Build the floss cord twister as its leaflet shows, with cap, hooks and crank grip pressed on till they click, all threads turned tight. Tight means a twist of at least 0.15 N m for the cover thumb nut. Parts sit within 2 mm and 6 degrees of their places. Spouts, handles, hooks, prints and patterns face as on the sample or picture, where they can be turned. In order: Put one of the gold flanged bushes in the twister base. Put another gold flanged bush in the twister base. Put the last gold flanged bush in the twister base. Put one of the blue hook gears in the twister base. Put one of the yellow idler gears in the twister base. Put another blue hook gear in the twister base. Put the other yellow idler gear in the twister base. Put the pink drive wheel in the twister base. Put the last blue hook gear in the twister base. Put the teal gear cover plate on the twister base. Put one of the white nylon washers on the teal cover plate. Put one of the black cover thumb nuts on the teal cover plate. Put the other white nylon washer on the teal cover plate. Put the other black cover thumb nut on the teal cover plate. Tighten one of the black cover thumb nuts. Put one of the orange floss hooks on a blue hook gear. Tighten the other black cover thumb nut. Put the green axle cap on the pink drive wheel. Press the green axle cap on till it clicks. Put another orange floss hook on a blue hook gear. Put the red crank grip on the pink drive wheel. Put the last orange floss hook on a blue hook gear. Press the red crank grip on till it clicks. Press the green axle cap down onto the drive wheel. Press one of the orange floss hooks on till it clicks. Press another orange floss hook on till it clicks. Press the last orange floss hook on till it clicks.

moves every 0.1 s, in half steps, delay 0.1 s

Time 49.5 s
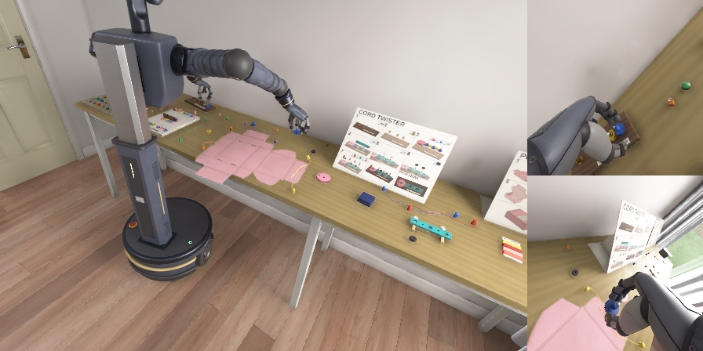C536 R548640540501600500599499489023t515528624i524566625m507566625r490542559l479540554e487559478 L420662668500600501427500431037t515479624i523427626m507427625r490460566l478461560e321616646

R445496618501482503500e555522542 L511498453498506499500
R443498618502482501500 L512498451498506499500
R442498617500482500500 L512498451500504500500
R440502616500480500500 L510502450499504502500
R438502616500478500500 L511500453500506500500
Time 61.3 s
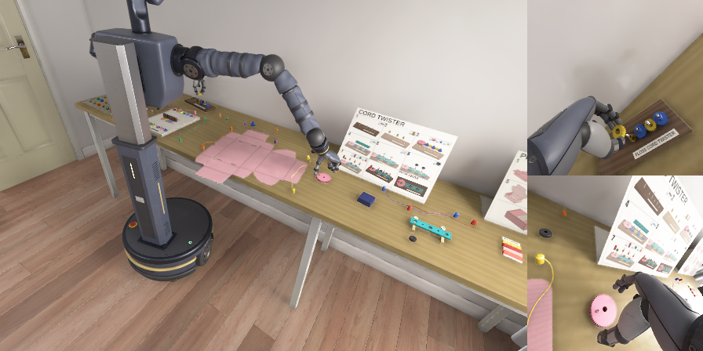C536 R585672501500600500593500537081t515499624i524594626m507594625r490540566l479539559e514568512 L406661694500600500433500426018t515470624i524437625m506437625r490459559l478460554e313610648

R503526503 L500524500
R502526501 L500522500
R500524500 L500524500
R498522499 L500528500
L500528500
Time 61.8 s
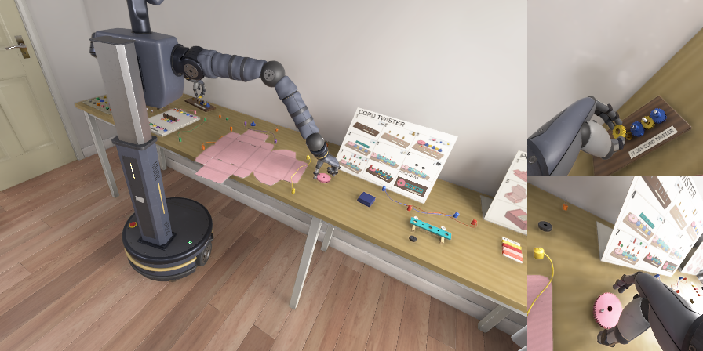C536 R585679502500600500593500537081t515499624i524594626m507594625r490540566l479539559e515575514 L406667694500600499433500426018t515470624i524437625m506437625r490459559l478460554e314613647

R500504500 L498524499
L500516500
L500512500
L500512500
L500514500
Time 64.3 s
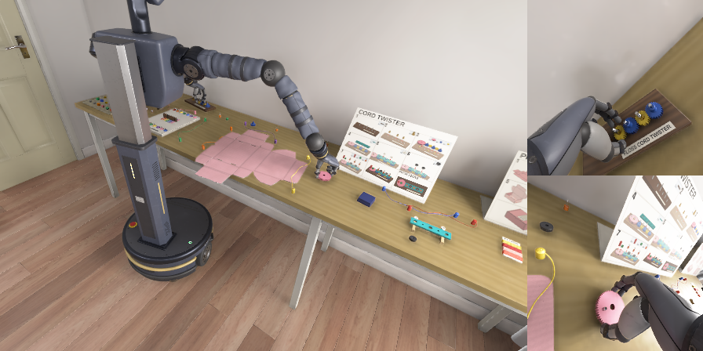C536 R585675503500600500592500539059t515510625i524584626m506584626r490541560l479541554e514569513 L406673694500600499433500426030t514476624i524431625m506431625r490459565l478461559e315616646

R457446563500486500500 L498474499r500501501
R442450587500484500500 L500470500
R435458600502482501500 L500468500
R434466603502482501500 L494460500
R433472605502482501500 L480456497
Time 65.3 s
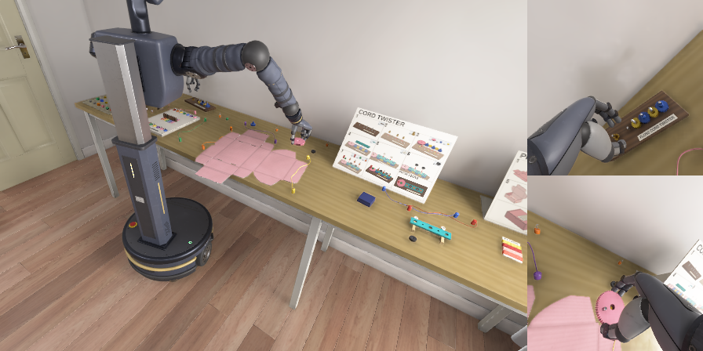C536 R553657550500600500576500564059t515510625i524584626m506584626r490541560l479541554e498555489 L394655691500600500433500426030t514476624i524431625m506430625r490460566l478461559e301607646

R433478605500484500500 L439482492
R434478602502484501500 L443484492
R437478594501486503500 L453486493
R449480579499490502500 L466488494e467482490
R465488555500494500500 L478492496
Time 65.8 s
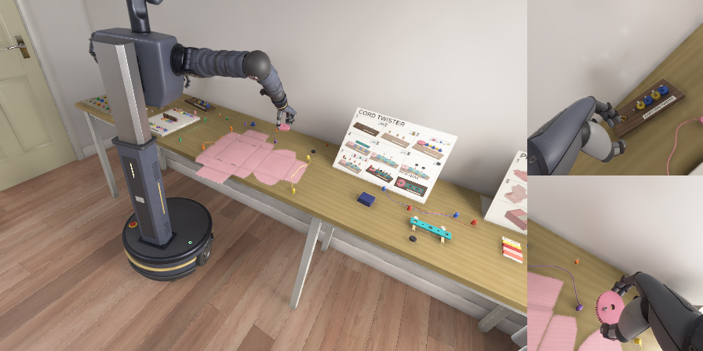C536 R537651576500600500568500574059t515510625i524584626m506584626r490541560l479541554e501562491 L380651689501600500433500426030t514476624i524431625m506430625r490460566l478461559e289603641

R480494531 L486496497
hold
hold
R500500500
L499500502
R499500504
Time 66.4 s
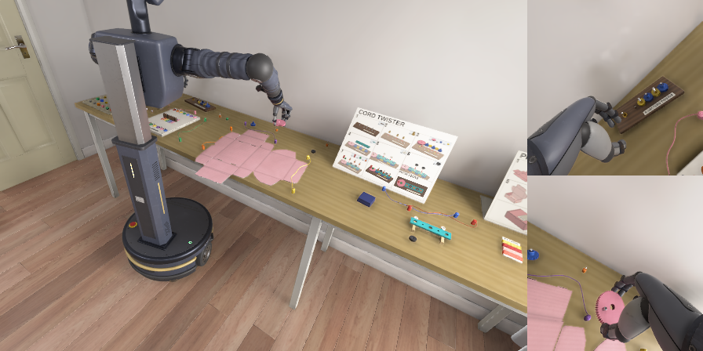C536 R534650580500600500567500574059t515510625i524584626m506584626r490541560l479541554e502563492 L379651689500600499433500426030t514476624i524431625m506430625r490460566l478461559e287602641

R493500508
R483500522
R468500546
R453500568 L500500500
R437500588
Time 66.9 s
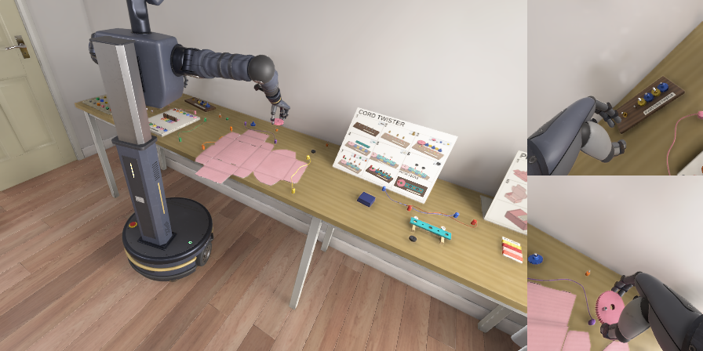C536 R529650587500600500567500574059t515510625i524584626m506584626r490541560l479541554e507567498 L378650689500600499433500426030t514476624i524431625m506430625r490460566l478461559e287602641

R431500598
R428500601
R428500601
R428498601
R428498601
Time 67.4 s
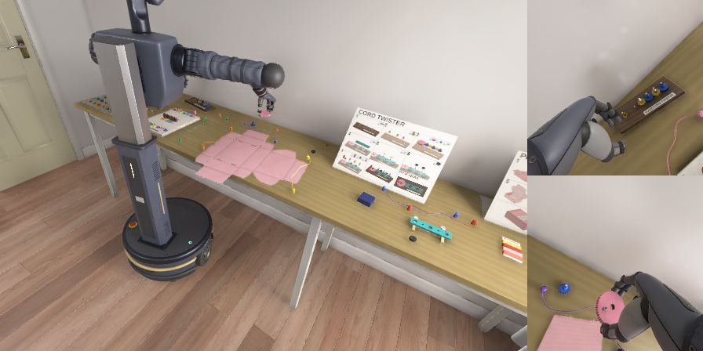C536 R511650613500600500567500574059t515510625i524584626m506584626r490541560l479541554e518579523 L378650689500600499433500426030t514476624i524431625m506430625r490460566l478461559e287602641

R428500601e515538625
R429500599e506528626
R435500593
R445500578
R462498550
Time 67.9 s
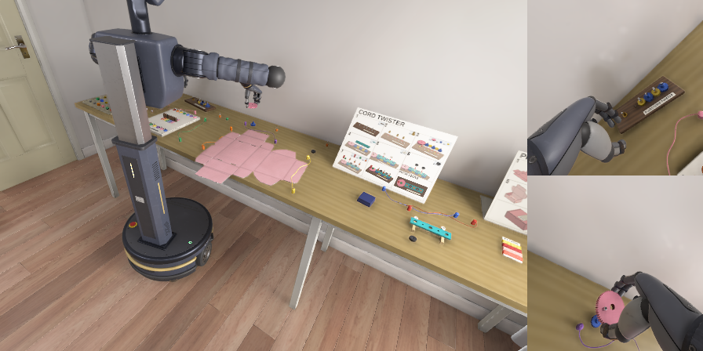C536 R492651638500600500567500574059t515510625i524584626m506584626r490541560l479541554e518587554 L378651689500600499433500426030t514476624i524431625m506430625r490460566l478461559e287602641

R479498527
R492498510
hold
hold
hold
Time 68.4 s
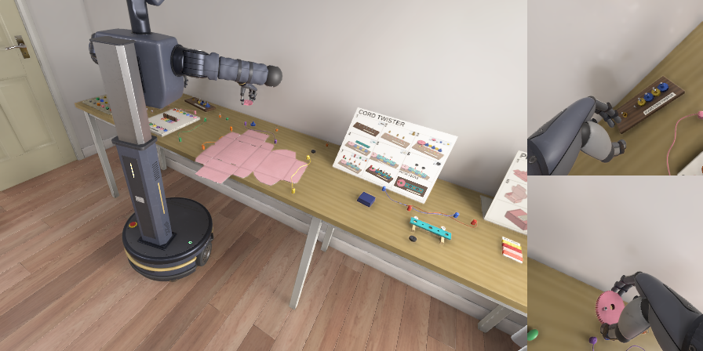C536 R488650644500600500567500574059t515510625i524584626m506584626r490541560l479541554e517588559 L378650689500600499433500426030t514476624i524431625m506430625r490460566l478461559e287602641

B499500505
B498500516
B496500532
R496500500 L496500500 B495500547
L494500500500498500500 B493500559
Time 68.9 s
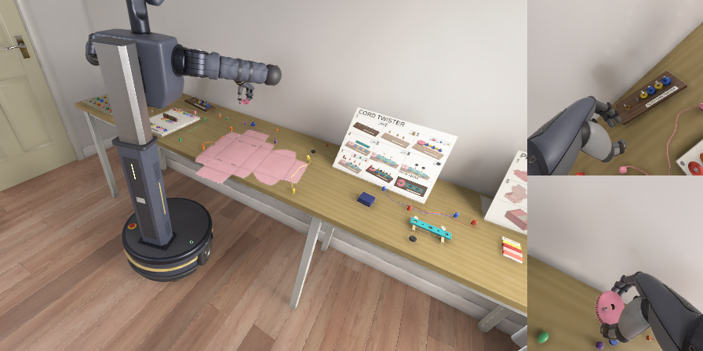C536 R479651651500600500561500580059t515510625i524584626m506584626r490541560l479541554e515588569 L366650687500600499439500421030t514476624i524431625m506430625r490460566l478461559e279602632

R495498502 B492499567
B491499572
L499498497 B491499573
B491499571
B492499567
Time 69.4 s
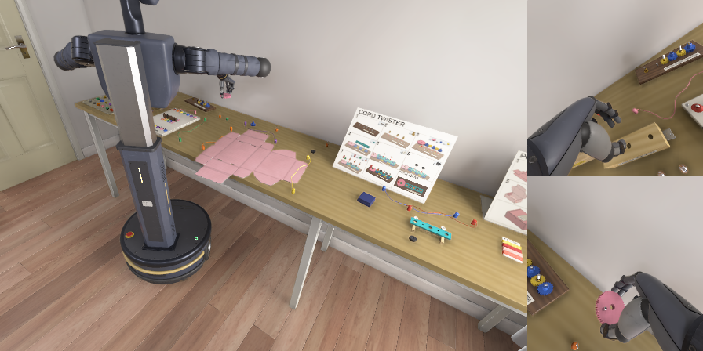C536 R446650669500600500538500593059t515510625i524584626m506584626r490541560l479541554e502588599 L327650674500600499462500407030t514476624i524431625m506430625r490460566l478461559e258602598

L502500501 B493500559
B494500549
B496500536
R504500500 B498500521
L504500501
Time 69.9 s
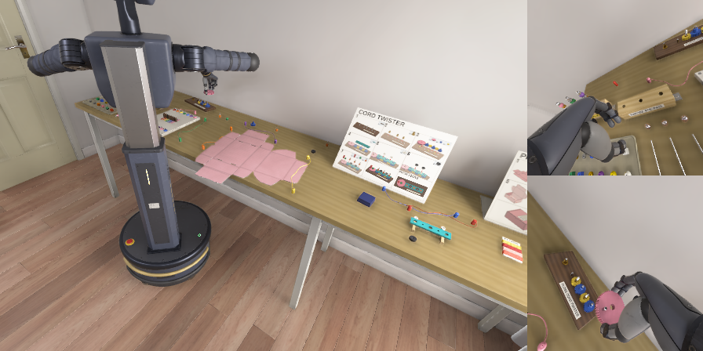C536 R424650676500600500522500597059t515510625i524584626m506584626r490541560l479541554e491588616 L306650661501600500478500402030t514476624i524431625m506430625r490460566l478461559e250602575

R504502500
L504500501
hold
hold
hold
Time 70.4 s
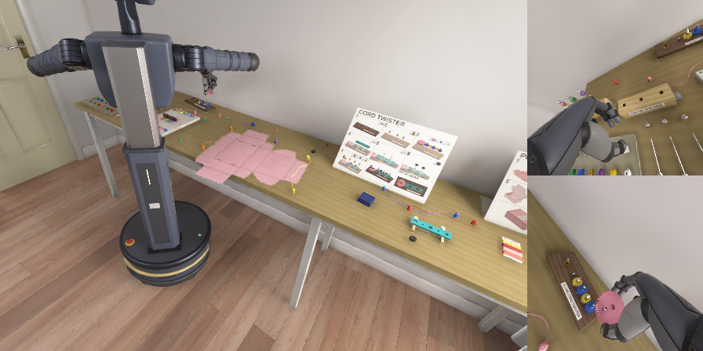C536 R424650675500600500522500597059t515510625i524584626m506584626r490541560l479541554e491588616 L307651662500600499478500402030t514476624i524431625m506430625r490460566l478461559e250602576

B503500509
B508500524
R497500501 B514500540
L495504502 B515501544
R492500504 B512500536
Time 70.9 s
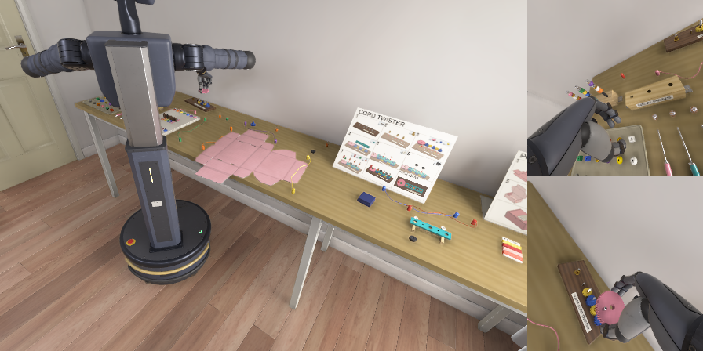C536 R410651684500600500513500599059t515510625i524584626m506584626r490541560l479541554e481588630 L293651659500600499487500401030t514476624i524431625m506430625r490460566l478461559e245602568

R498500499 L499500497 B506500517
R508498495 L506494496
hold
hold
hold
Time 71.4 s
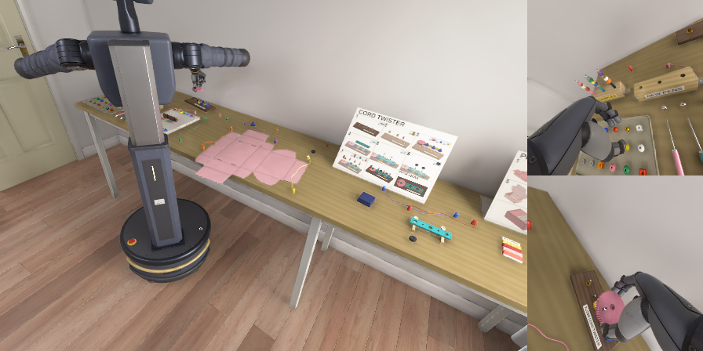C536 R405650686500600500510500599059t515510625i524584626m506584626r490541560l479541554e478588635 L290650658500600500490500400030t514476624i524431625m506430625r490460566l478461559e244602565

hold
R498498499
hold
hold
hold
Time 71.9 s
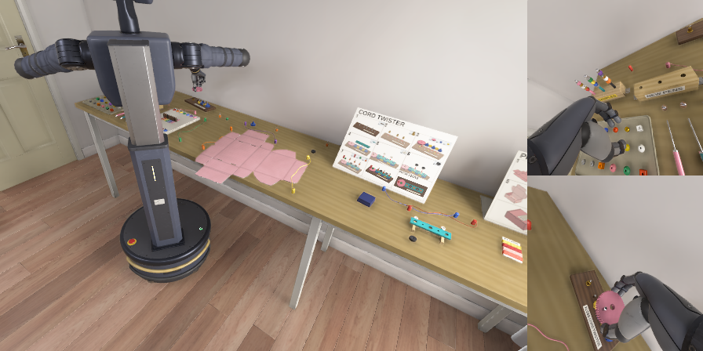C536 R405650686500600500510500599059t515510625i524584626m506584626r490541560l479541554e478588635 L290650658500600500490500400030t514476624i524431625m506430625r490460566l478461559e244602565

hold
R495502509500510500500
R489504517500524500500
R481506529500546500500
R475510540500566500500
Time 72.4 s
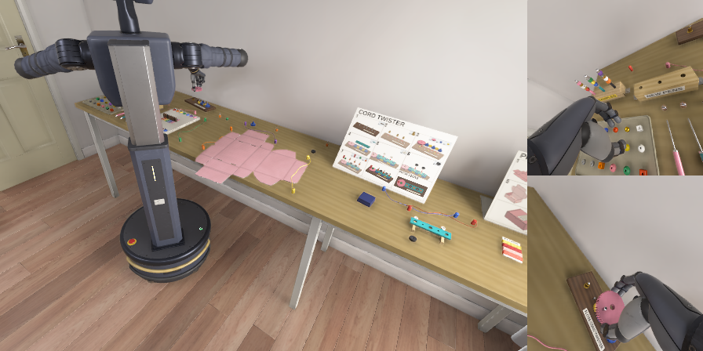C536 R403651690500600500528500596059t515510625i524584626m506584626r490541560l479541554e472590640 L290650658500600500490500400030t514476624i524431625m506430625r490460566l478461559e244602565

R471510545500576500500
R471510545501580498500e396522549
R471512543501582498500e393520541
R474518542500582500500e392522532
R475530540500580500500e392528522
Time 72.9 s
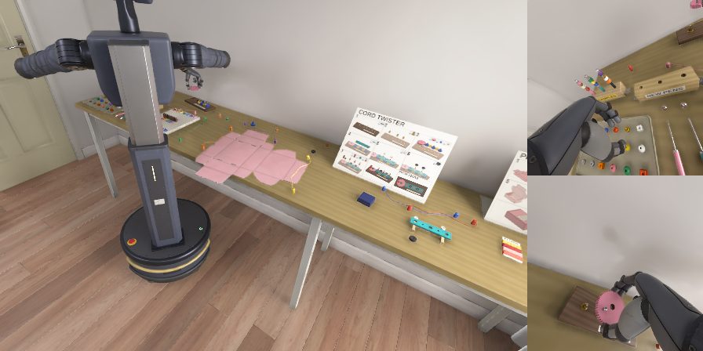C536 R395655701500600500585500553059t515510625i524584626m506584626r490541560l479541554e445597651 L289651658500600500490500400030t514476624i524431625m506430625r490460566l478461559e244602565

R479540535501572498500e395528512
R488540521501552498500
R497532509500530500500
R503516503502514501500
hold
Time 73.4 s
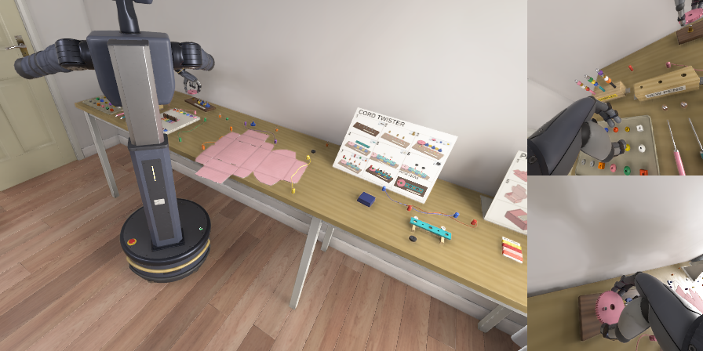C536 R392663706500600500599500513059t515510625i524584626m506584626r490541560l479541554e427602652 L289651658500600500490500400030t514476624i524431625m506430625r490460566l478461559e244602565

hold
hold
R500510500
R501520498
R501526498500498500500
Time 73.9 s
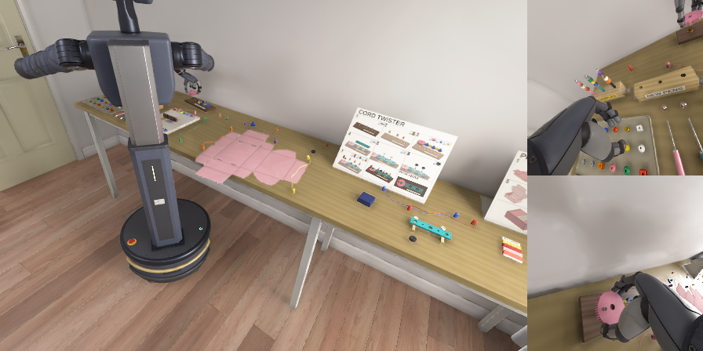C536 R392666706500600500599500513059t515510625i524584626m506584626r490541560l479541554e427603652 L289651658500600500490500400030t514476624i524431625m506430625r490460566l478461559e244602565

R501524498
R501524498
R500522500
R500514500
R500504500
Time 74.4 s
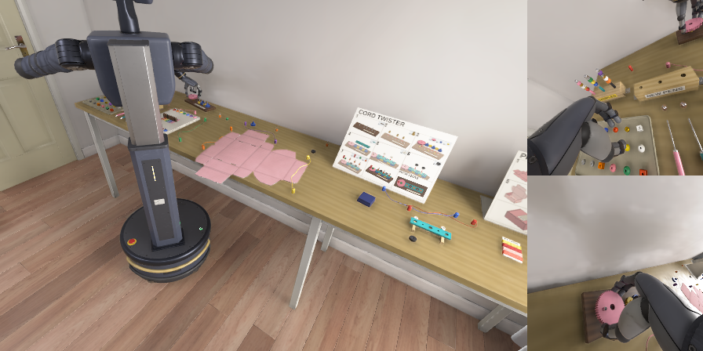C536 R392671706500600500599500514059t515510625i524584626m506584626r490541560l479541554e426606651 L289651658500600499490500400030t514476624i524431625m506430625r490460566l478461559e244602565

hold
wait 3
R501500503
R501502503
R500506500
R499510497
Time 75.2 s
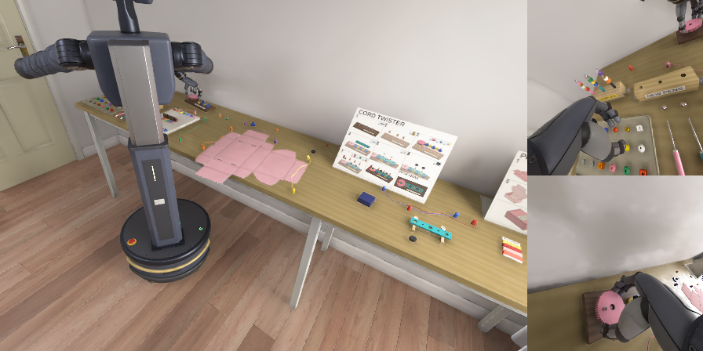C536 R392672706500600500599500514059t515510625i524584626m506584626r490541560l479541554e426606651 L289651658500600500490500400030t514476624i524431625m506430625r490460566l478461559e244602565

R501514498
R500516500
R500514500t501506500i499497500m501496499r500501499
R500508500
R500502500500502500500
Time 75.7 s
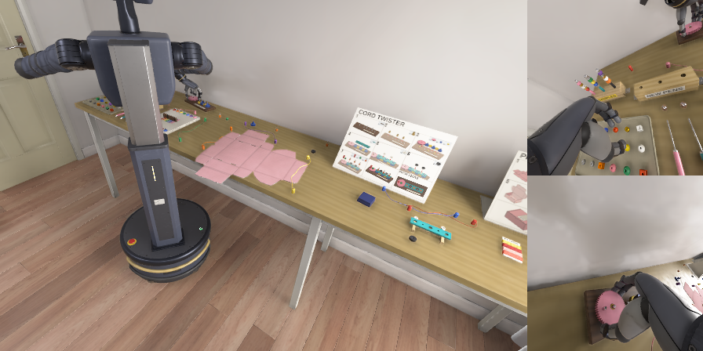C536 R392675706500600500599500514059t516510625i524584626m506583625r490542559l479541554e425608650 L289651658500600499490500400030t514476624i524431625m506430625r490460566l478461559e244602565

hold
hold
hold
R500498500t500505500i500498500m500498500
R500496500t500502500i500499500m500499500
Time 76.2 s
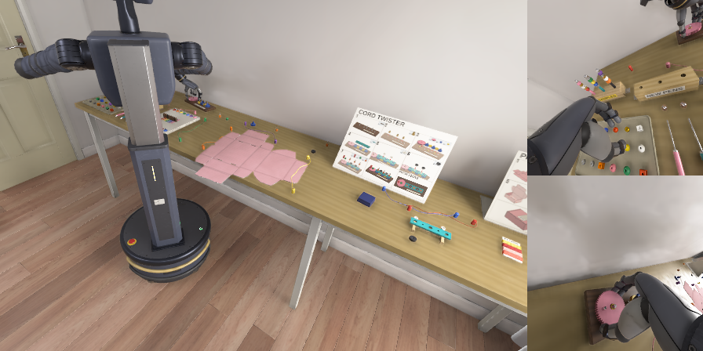C536 R392675706500600500599500513059t516510625i523584626m507583625r490542559l479541554e425607650 L289651658500600500490500400030t514476624i524431625m506430625r490460566l478461559e244602565

R500492500t500499500i500501500m500501500
R500484500t500498500i500502500m500502500
R501470498500496500500t500496500i500504500m500504500
R500458496500490500500t500496500i500505500m500504500e522476508
R491448484498472499500t500496500i500503500m500504500r500500502l500500502
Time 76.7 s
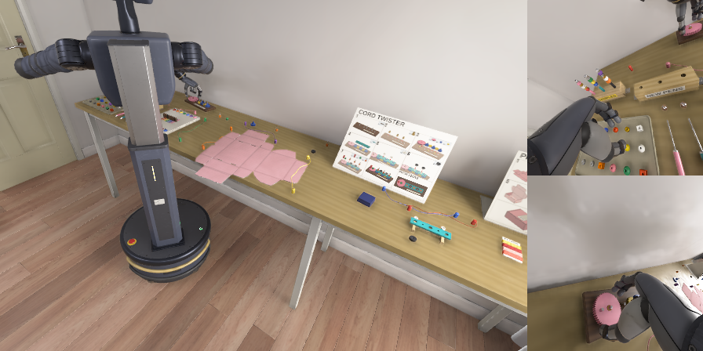C536 R392669706500600500599500517066t516507625i524588626m507587625r490542559l479541554e428605651 L289651658500600499490500400030t514476624i524431625m506430625r490460566l478461559e244602565

R481442471498452499500r500498503
R476450457500438500500r500498504
R470460448500430500500r500499504l500500502
R466470443500428500500r500500504e550474497
R465476444500428500500r500500502l500500502
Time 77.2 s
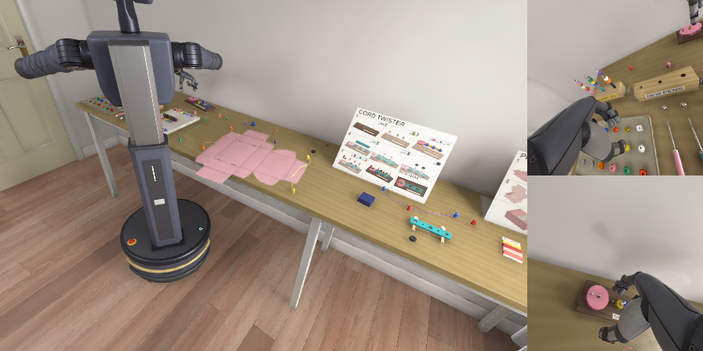C536 R385657695501600500575499566070t516504625i524589626m507589625r490540564l478541557e442598652 L289651658500600499490500400030t514476624i524431625m506430625r490460566l478461559e244602565

R465478444498428499500r500500502
R464480442497430501500l501498503
R464480442499434502500
R467482445500440500500e527480495
R476484457500456500500e516484497
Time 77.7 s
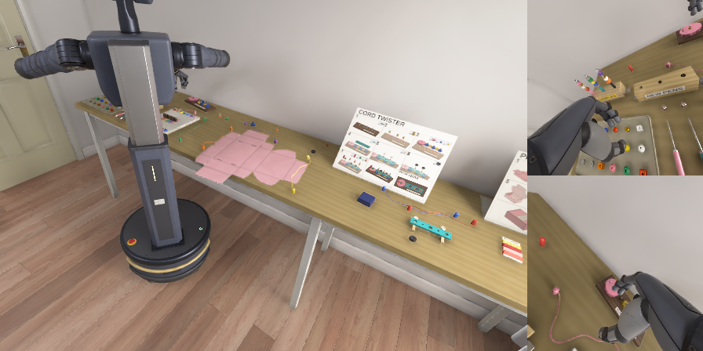C536 R376652679501600501522499598070t516504625i524589626m507589625r490540566l479539560e451593650 L289650658500600500490500400030t514476624i524431625m506430625r490460566l478461559e244602565

R483488472499476502500
R492496486497490501500
hold
R500500500500500500500
hold
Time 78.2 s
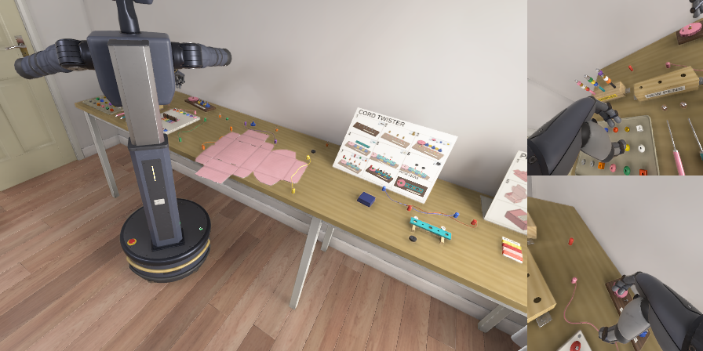C536 R374650676500600500510500599070t516504625i524589626m507589625r490540566l479539560e452592650 L289650658500600500490500400030t514476624i524431625m506430625r490460566l478461559e244602565

R500500500
R502500501t499503500i500498500m500496500
R510502497t499510500i500490500m500488500
R522502491500502500500t500510500
R552502481500506500500t500510500i500490500m500493500
R578504469500508500500t500502500m500495500
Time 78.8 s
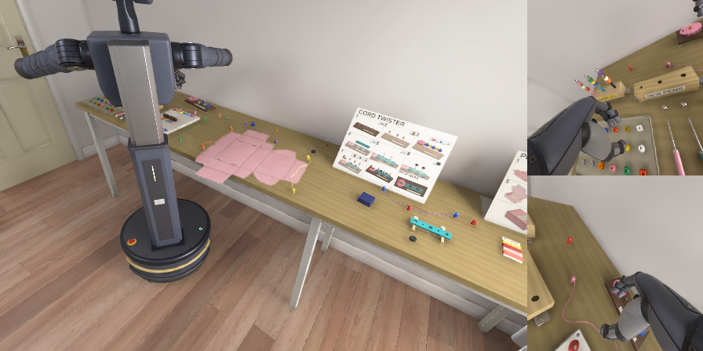C536 R377650675500600500511500599052t515513625i524580626m507579625r490540566l479539560e457593648 L289651658500600499490500400030t514476624i524431625m506430625r490460566l478461559e244602565

R602506461500510500500t500502500i500496500
R615508455500512500500t500503500e597482440
R620508453500516500500t500501500i500498500
R619506455498516499500t500505499i500496499m500497499r500500498l500500498
R619506455498516499500t500502500i500500499m499500500r499500500l500501500
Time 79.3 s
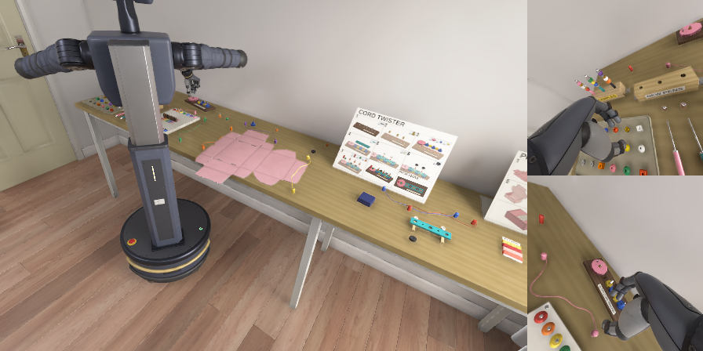C536 R406652664500600501523500597044t515517625i524575626m507575625r490540566l479539560e482589631 L289650658500600500490500400030t514476624i524431625m506430625r490460566l478461559e244602565

R619506455500516500500i500501500m500501500l500501500
R620506453500518500500r500500501l500500501
R620508453498518499500m500501500
R620508453498518499500
R621508455500518500500
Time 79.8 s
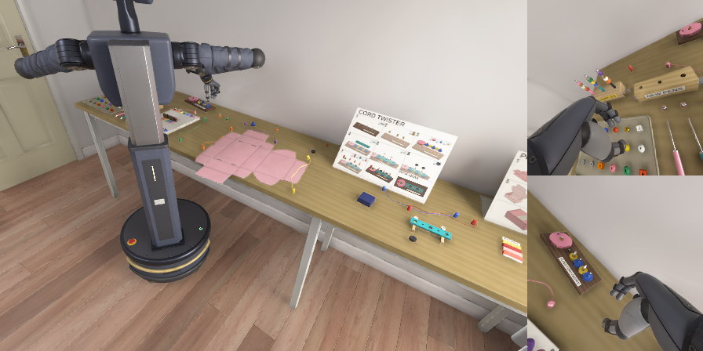C536 R438654652500600500538500593042t515519625i524575626m506575625r490540566l479539560e502577600 L289650658500600499490500400030t514476624i524431625m506430625r490460566l478461559e244602565

R621510455501518498500e525446375
R619512455501518498500
R619512455500518500500
R620514453498518499500
R619518455500518500500
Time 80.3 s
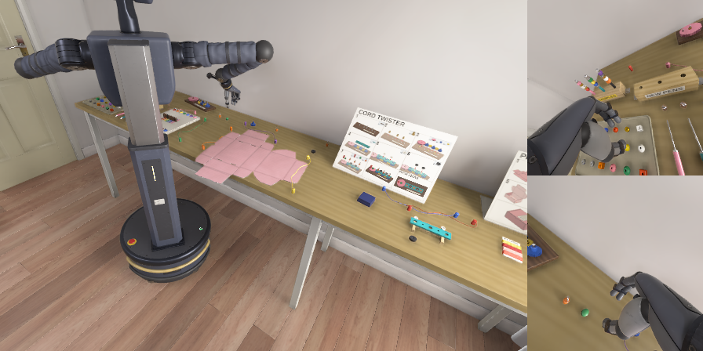C536 R470657640500600500552500585042t515519625i524575626m506575625r490540566l479539560e505562570 L289650658500600500490500400030t514476624i524431625m506430625r490460566l478461559e244602565

R617526456500518500500
R606534461500518500500
R589540467500518500500
R556536480500512500500
R524528492501508498500
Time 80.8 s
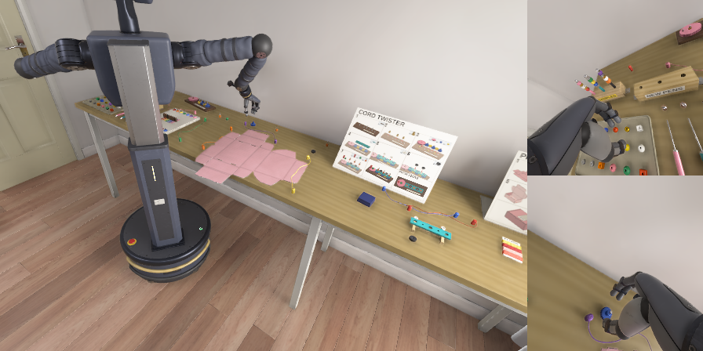C536 R498666630500600500565500576042t515519625i524575626m506575625r490540566l479539560e503559560 L289650658500600500490500400030t514476624i524431625m506430625r490460566l478461559e244602565

R505516498
hold
hold
hold
R500510500
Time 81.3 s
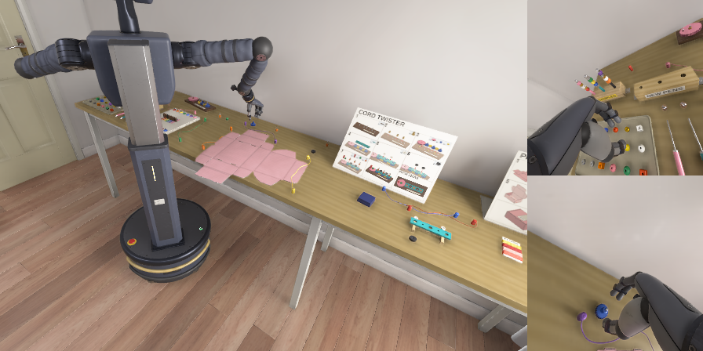C536 R499668629500600500567500574042t515519625i524575626m506575625r490540566l479539560e504561561 L289650658500600500490500400030t514476624i524431625m506430625r490460566l478461559e244602565

R500520500e504518501
R500524500499500502500
R500526500
R500526500
R500526500
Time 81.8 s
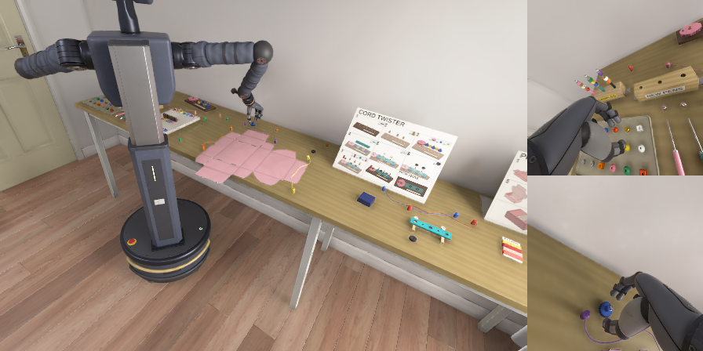C536 R499675629499600500567500574042t515519625i524575626m506575625r490540566l479539560e505566563 L289650658500600500490500400030t514476624i524431625m506430625r490460566l478461559e244602565

R501526498
R500524500
R500514500
R500504500
hold
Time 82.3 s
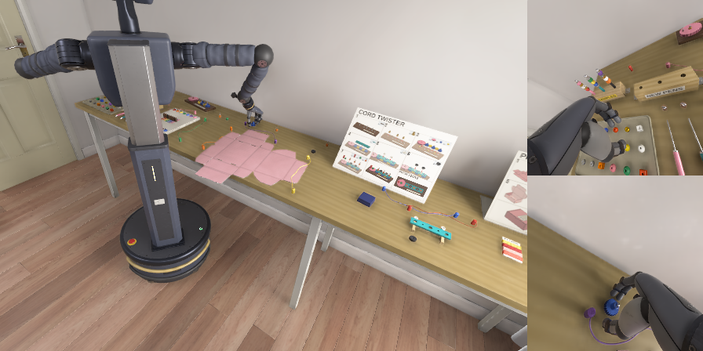C536 R499679629500600500567500574042t515519625i524575626m506575625r490540566l479539560e506569565 L289650658500600500490500400030t514476624i524431625m506430625r490460566l478461559e244602565

hold
Rt500510500i500491500m500492500
Rt500512500i500487500m500488500
Rt500508500i500491500m500491500
Rt500506498i500497499m500497499r500500499l500500499
Rt500506498i500498499m500500499r500500497l500500497
Rt501508498i499496499m500498499
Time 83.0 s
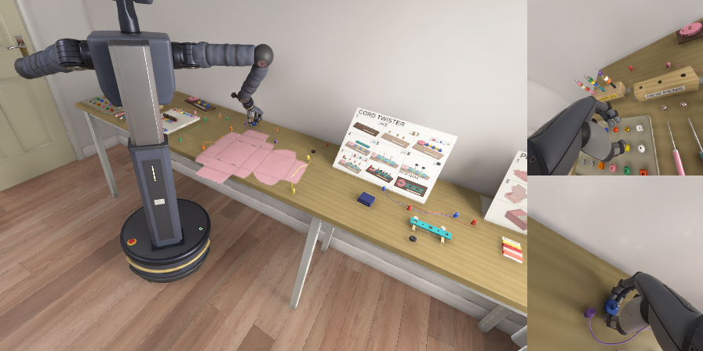C536 R499679629500600500567500574023t515528624i524567625m506566625r490540565l479539559e505568565 L289651658500600500490500400030t514476624i524431625m506430625r490460566l478461559e244602565

R500496500r500500497
R500490500t501505499m500496499r500500497l501501498
R494478504m500497499l501501498
R483466511r500500497l501501498
R460460528
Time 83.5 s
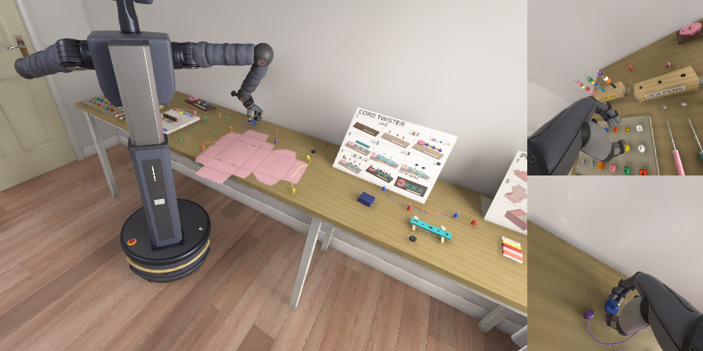C536 R498675630500600500567500574022t515529624i523566626m506566625r490540561l479540555e505566564 L289650658500600500490500400030t514476624i524431625m506430625r490460566l478461559e244602565

R432460550t500506499i500496499r499501498l500501498
R412466565
R403472571
R401478572
R400482569
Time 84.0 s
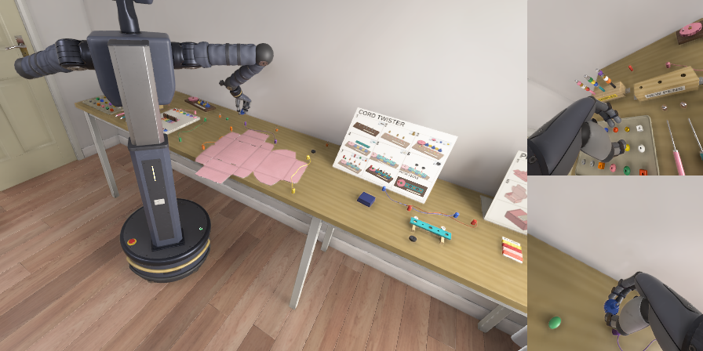C536 R475666646500600500567500574022t515529624i524566626m506566625r490541559l479541553e506571581 L289651658500600500490500400030t514476624i524431625m506430625r490460566l478461559e244602565

R399484571
R399484571
R398486573
R399488571
R401488572e439522614
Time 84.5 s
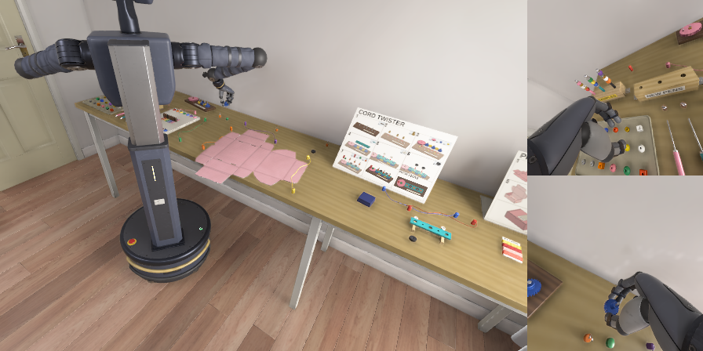C536 R448663665500600500567500574022t515529624i524566626m506566625r490541559l479541553e497582612 L289650658500600500490500400030t514476624i524431625m506430625r490460566l478461559e244602565

R401490572
R401490572
R399494571
R399496571e409514584
R399500571e403508577
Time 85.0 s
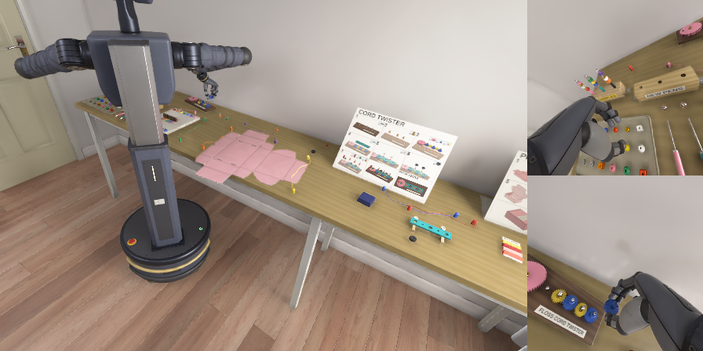C536 R421661684500600499567501574022t515529624i524566626m506566625r490541559l479541553e476586637 L289651658500600500490500400030t514476624i524431625m506430625r490460566l478461559e244602565

R404506569
R413512562
R434518546
R463520525
R488516510
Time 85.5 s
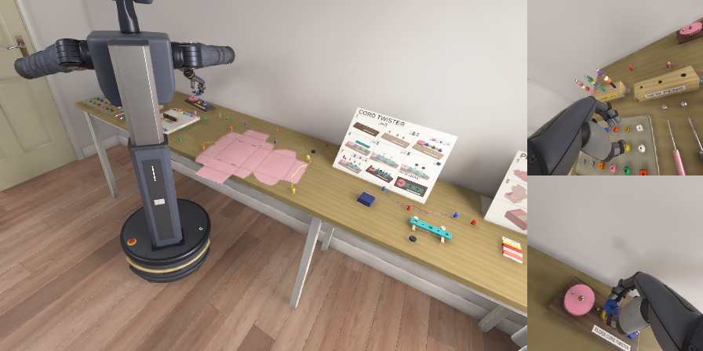C536 R401664698500600499567501574022t515529624i524566626m506566625r490541559l479541553e455590649 L289651658500600499490500400030t514476624i524431625m506430625r490460566l478461559e244602565

R499508502
hold
hold
hold
R500510500501500498500
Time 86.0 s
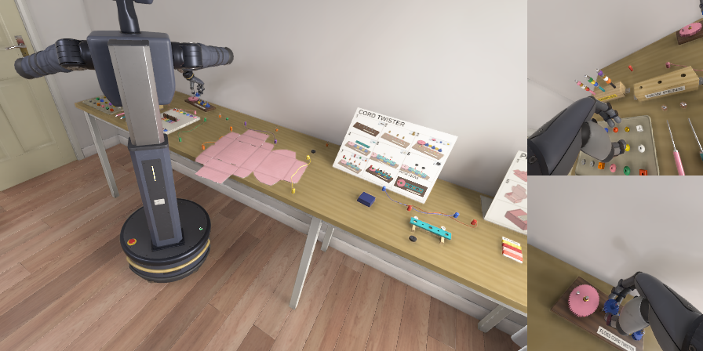C536 R401665698500600500567500574022t515529624i524566626m506566625r490541559l479541553e455591649 L289651658500600500490500400030t514476624i524431625m506430625r490460566l478461559e244602565

R499520502
R499526502
R497524501
R498518499
R500512500
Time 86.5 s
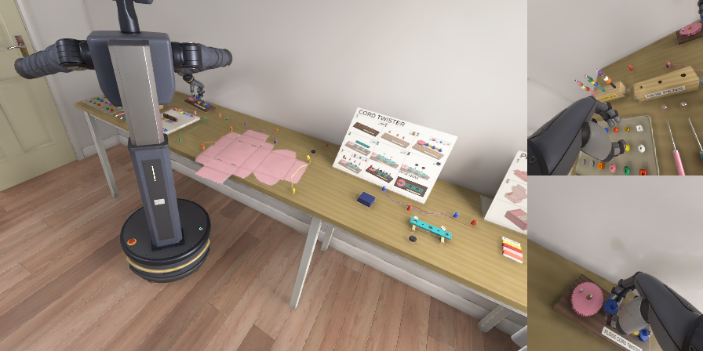C536 R401671698501600500567500574022t515529624i524566626m506566625r490541559l479541553e453594649 L289651658500600499490500400030t514476624i524431625m506430625r490460566l478461559e244602565

R500508500
R500508500
R500510500
R500512500
R500512500
